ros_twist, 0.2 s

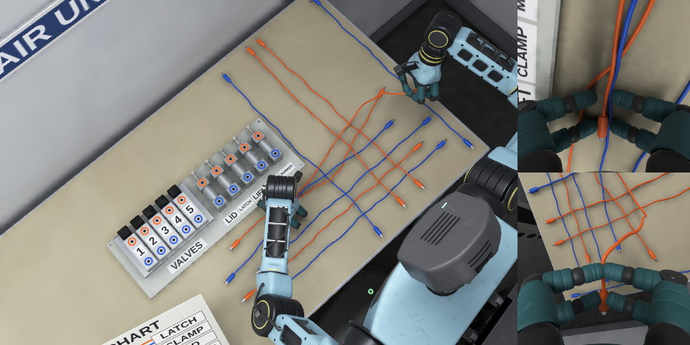R 352 -427 189, -3 31 -95, 89 -43 -17, 0, tips 19 -5 107, 19 5 107, -19 10 107, -19 -10 108. L 446 -22 -8, 0 -2 -100, -99 -12 0, 12, tips 19 15 109, 19 -14 108, -19 -14 109, -19 14 109. Base. Camera 133 335 1703, 24 -22 -94, -77 -64 -4

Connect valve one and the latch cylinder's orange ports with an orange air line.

right_twist: {linear: {x: -0.002, y: 0.001, z: 0.001}, angular: {x: 0.00, y: 0.00, z: 0.00}}
right_gripper: {position: 0.000}
right_thumb: {thumb_x: 0.000, thumb_y: 0.000, thumb_z: 0.000}
right_index: {index_x: 0.000, index_y: 0.000, index_z: 0.000}
right_middle: {middle_x: 0.000, middle_y: 0.000, middle_z: 0.000}
right_ring: {ring_x: 0.000, ring_y: 0.000, ring_z: 0.000}
left_twist: {linear: {x: 0.013, y: 0.004, z: -0.005}, angular: {x: 0.00, y: 0.00, z: 0.00}}
left_gripper: {position: 0.014}
left_thumb: {thumb_x: 0.000, thumb_y: 0.000, thumb_z: 0.000}
left_index: {index_x: 0.000, index_y: 0.000, index_z: 0.000}
left_middle: {middle_x: 0.000, middle_y: 0.000, middle_z: 0.000}
left_ring: {ring_x: 0.000, ring_y: 0.000, ring_z: 0.000}
cmd_vel: {linear: {x: 0.000, y: 0.000}, angular: {z: 0.00}}
